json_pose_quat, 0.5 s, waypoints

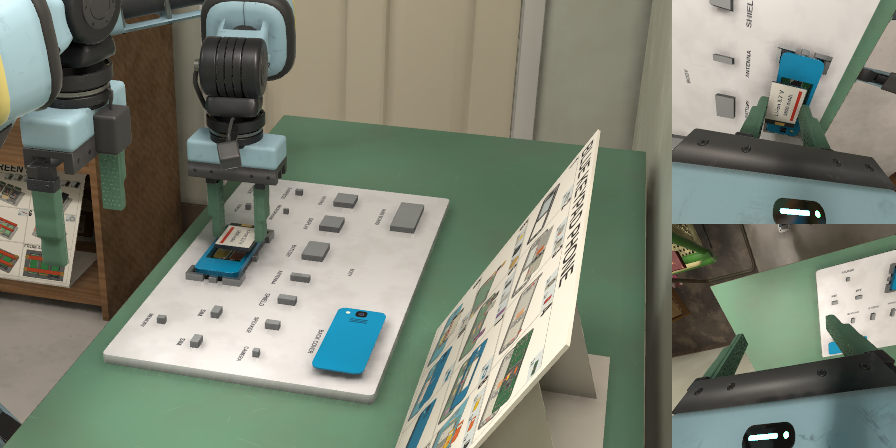R 387 -191 1018, 0 0 -100, 0 100 0, 110. L 414 153 854, 1 0 -100, -100 -1 -1, 43. Base. Camera 832 -1027 1468, -22 87 -44, 97 25 1
{"right": {"position": [0.387, -0.191, 1.018], "rotation": [0.000, 0.000, -1.000, 0.000], "gripper": 0.110}, "left": {"position": [0.414, 0.153, 0.854], "rotation": [0.002, -0.710, 0.705, -0.002], "gripper": 0.043}, "base": [0.000, 0.000, 0.000]}

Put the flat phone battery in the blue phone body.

{"left": {"position": [0.403, 0.150, 0.845], "rotation": [0.000, -0.710, 0.705, -0.001], "gripper": 0.041}}
